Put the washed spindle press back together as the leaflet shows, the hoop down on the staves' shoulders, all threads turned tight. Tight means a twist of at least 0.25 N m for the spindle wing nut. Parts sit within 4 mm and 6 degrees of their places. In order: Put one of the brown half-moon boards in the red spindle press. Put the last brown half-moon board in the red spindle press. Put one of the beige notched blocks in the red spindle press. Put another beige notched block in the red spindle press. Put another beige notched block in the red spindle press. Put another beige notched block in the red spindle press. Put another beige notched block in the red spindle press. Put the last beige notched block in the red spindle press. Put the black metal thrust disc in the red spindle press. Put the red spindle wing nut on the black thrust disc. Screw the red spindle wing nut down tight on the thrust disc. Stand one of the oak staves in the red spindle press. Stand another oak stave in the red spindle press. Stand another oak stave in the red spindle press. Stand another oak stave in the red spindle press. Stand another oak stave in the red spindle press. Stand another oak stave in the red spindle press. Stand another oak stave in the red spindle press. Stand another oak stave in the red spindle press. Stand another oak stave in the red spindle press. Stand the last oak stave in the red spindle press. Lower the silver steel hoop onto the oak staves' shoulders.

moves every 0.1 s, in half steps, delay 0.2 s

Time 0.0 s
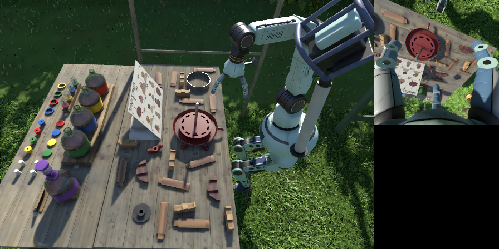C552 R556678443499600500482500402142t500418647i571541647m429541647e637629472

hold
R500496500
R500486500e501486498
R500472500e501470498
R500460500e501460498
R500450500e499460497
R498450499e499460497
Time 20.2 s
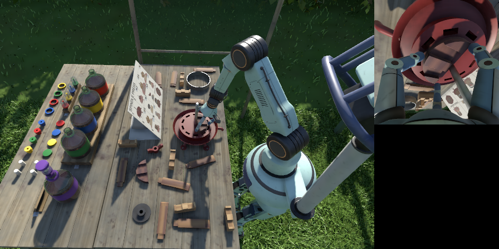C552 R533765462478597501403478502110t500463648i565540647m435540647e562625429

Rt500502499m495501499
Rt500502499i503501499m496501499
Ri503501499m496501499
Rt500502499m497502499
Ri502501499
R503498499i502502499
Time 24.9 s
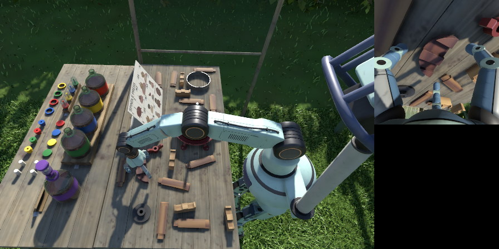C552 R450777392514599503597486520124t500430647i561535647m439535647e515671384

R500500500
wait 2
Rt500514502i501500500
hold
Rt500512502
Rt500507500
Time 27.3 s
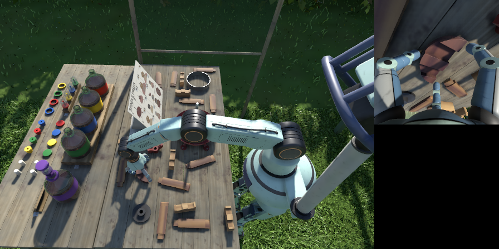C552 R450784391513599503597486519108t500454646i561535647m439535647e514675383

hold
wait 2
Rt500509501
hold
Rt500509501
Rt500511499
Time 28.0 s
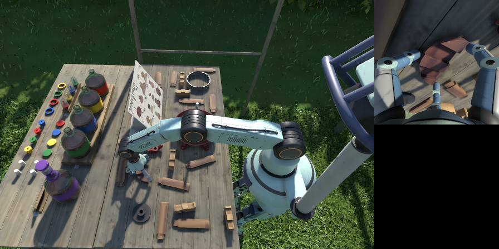C552 R450785391513599503597486519107t500456647i561535647m439535647e514676383

Rt500513498m499500500
Rt500514497
Rt500513497
Rt500514497i499494501m499494501
Rt500514496i499490501m500491501
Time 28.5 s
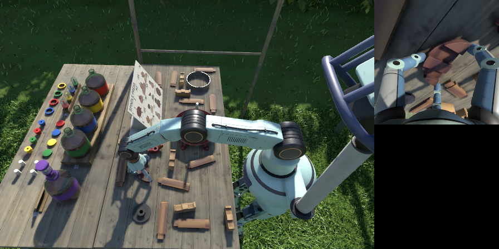C552 R450785391513599503597486519102t500467648i562538646m439538646e514676383

Rt500514496i497489501m501490501
hold
hold
R500494500
R502484501
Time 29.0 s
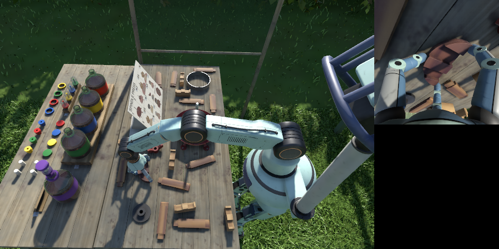C552 R450784391513599503597486519101t500468648i561538646m438538646e514676383

R513470504499502497500
R529458509498504495500
R542446518498508495500
R555442529499510493500
R562444546498510490500
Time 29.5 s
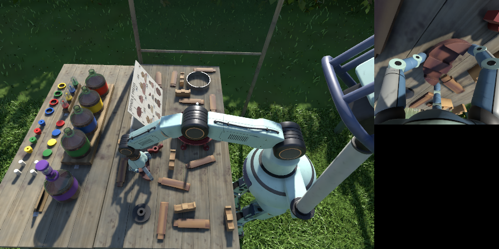C552 R453779392515599502597485518101t500468648i561538646m438537646e516669384

R562452561498510490500
R557458574498508495500
R553464583500506496500
R553466588502504496500
R552468590502504496500
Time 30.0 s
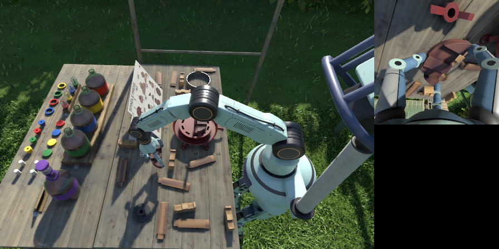C552 R469765406520598499598480509101t500468648i561538646m438537646e523650392

R552468590499504497500
R552472590499504497500
R555478589501506498500
R557486590503506499500
R558498586503504499500
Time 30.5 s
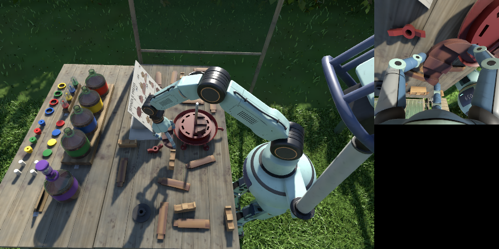C552 R483756430522597497597478505101t500468648i561538646m438537646e531641405

R561508585504504500500
R563516577504504502500
R557520565504504502500
R550524549
R537524529
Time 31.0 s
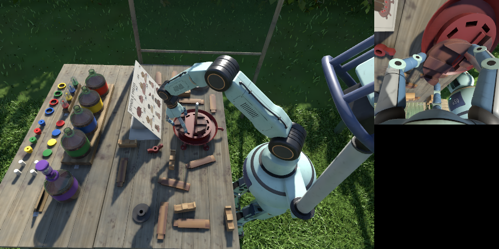C552 R500756453522598499598478500101t500468648i561538646m438537646e539638417

R523520516
R514514507
R506508501
hold
hold
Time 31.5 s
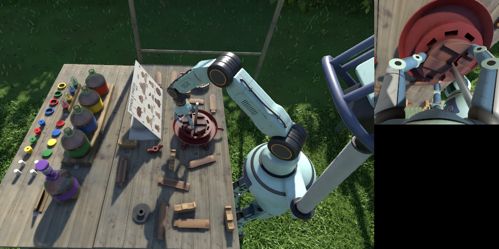C552 R509762461521598499598479499101t500468648i561538646m438537646e542639422

hold
hold
R505502498501502503500
R512504497500502504500
R510504498500500504500
hold
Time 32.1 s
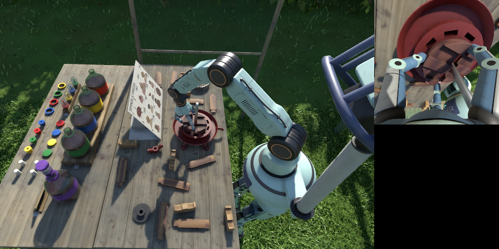C552 R510763461521598500598479498101t500468648i561538646m438537646e542639422

R500508500
R501512498
R501510498
R500506500
hold
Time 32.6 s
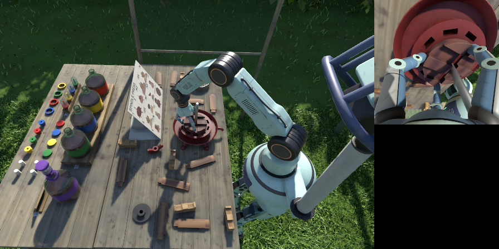C552 R511764461519598500598481498101t500468648i561538646m438537646e542639423

hold
Rt500493499i500500501m500500501
Rt500492499i503502500m497502500
Rt500492499
Rt500495500i504502500m496502500
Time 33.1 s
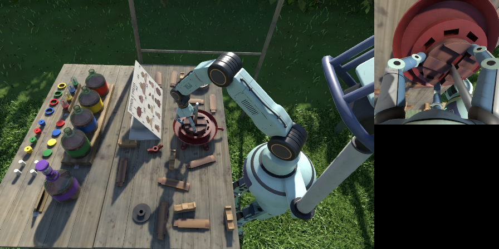C552 R511765461519598500598481498103t500466648i561538646m438538647e542639423

Rt500502500i504501500m496501500
Rt500505500i504500500m496501500
Rt500506499i504500500m495501499
Rt500505499i504501500m495502499
Rt500504499i504501499m495502498
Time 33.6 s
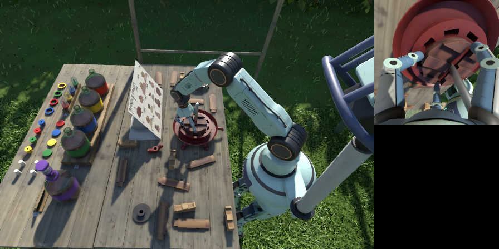C552 R511765461519598500598481498114t500463647i568540646m431540646e542639423

Rt500503499i504502499m496503499
Rt500502499i504502498m496502498
Ri504502498m498501499
Rt500501499
R497496501
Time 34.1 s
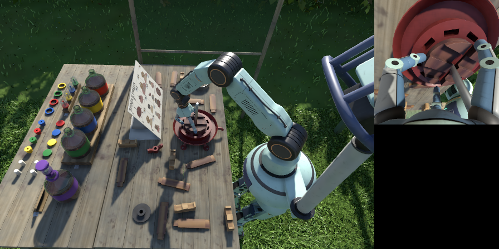C552 R511765461519598500598481498121t500468646i574543645m425544644e542639423

R493490501t500501500
R491480500t500501500
R492470498
R494468499
R496474500
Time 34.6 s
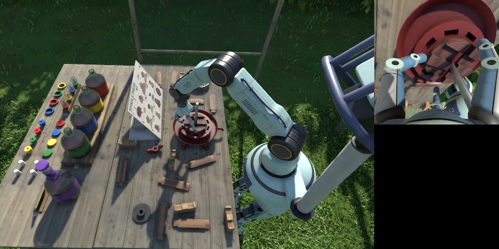C552 R509762461519598500598481498121t500469645i576544644m424544644e542638422

R497484501
hold
hold
R501500498498498499500t500499500i496498502m505497502
R500498487496492498500t500495502i484491503m515491503
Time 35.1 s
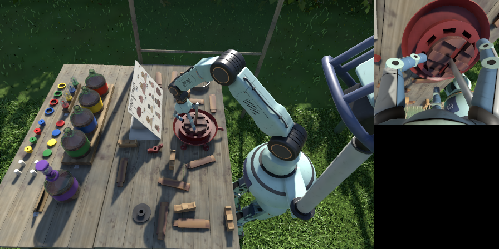C552 R509757461519598500598481498121t500469645i576544644m424544644e544635421

R500496473493484497500m515492502
R497490452486470493500t500489501i488493501m512493501
R496486431480458490500t500483500i490494500m510494500
R496486411476456490500i490494500m510494500
R498488399476464490500t500494500i490494500m510494500
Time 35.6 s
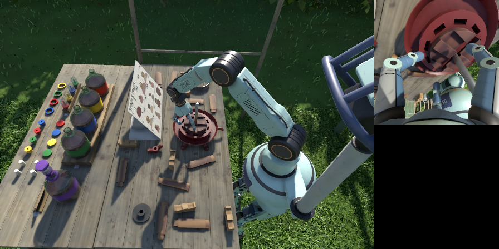C552 R508756453523597495596478517102t500460647i559534647m441534647e543635418

R499494393484486492500t500502500i490494500m510494500
R499500393495510496500t500504500i489494500m510494500
R500506394504532495500t500504500i489494500m510494500
R500512394509538495500t500510500i490494500m510494500
R497514392507522499500t500511500i490494500m510494500
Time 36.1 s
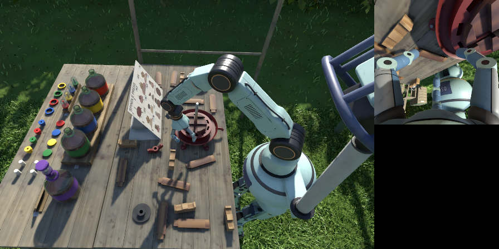C552 R508754425530594487591475533082t500453647i543525647m457525647e540631407

R494518393501496503500t500503499i496498499m504498499
R493520395493464505500t500507498i490494498m510494498
R491520395488440507500t500503500i498499500m503499500
R486522396486428506500t500508499i493496499m508496499
R486522396484422506500t500499501i502501501m499501501
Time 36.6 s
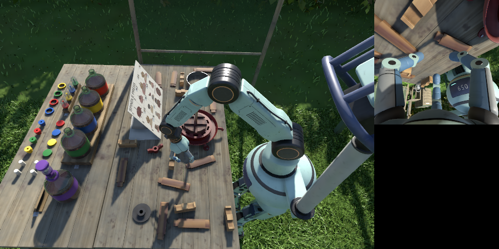C552 R507759398529595489592475531059t500462646i532519646m467519646e537629392

R487524394483420503500i502501501
R488522396484422501500
R488522396482422500500m498501500
R488522396482424500500
R490520406485432499500
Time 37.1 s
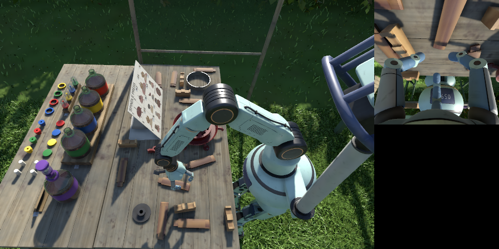C552 R503765366531595499540487591055t500464647i531518647m470518647e532633373

R490518420486440497500
R493512446490458497500
R495508464494474499500
R497502483496488500500
hold
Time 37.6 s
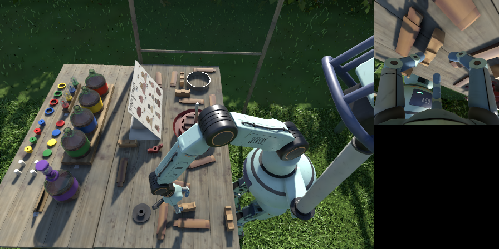C552 R501770345532595506487498599056t500464647i531518647m469518646e529640357

hold
hold
hold
R500508500
R500516500
R501526498
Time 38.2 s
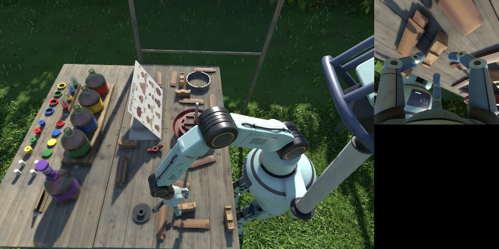C552 R500770343531595505484500599056t500464647i531518647m469518646e529641356

R501532498
R501536498
R500536500
R500528500
R500520500
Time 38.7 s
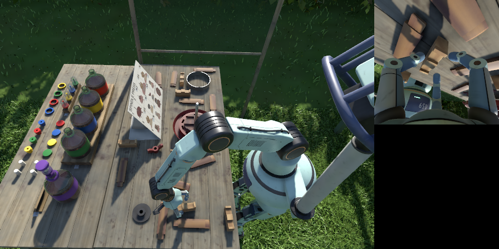C552 R501777343532595505484500599056t500464647i531518647m469518646e527646355

R500510500500500500500
hold
hold
hold
hold
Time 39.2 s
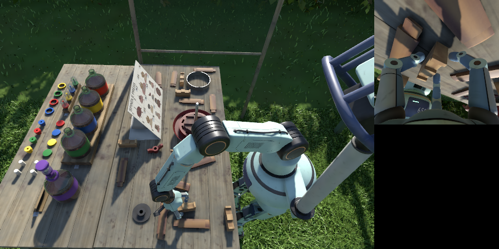C552 R501782343532595505484500599056t500464647i531518647m469518646e525650355

Rt500512500i490494500m510494500
hold
Rt500502499i497499499m502499499
Rt500504498i493496497m506496498
Rt500510496i488492495m511493495
Rt500514495i484490493m516490493
R500494500t500514495i489492495m512492495
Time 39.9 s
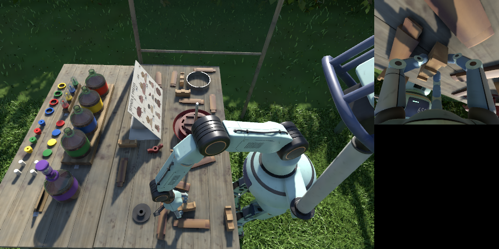C552 R501782343532595505484500599040t500472646i523514646m476514646e525650355

R500486500t500515494i494492496m506492497
R495472502497502496500t500514495i494492497m506492497
R490452502496504494500
R482430505493508492500
R475412506488512492500
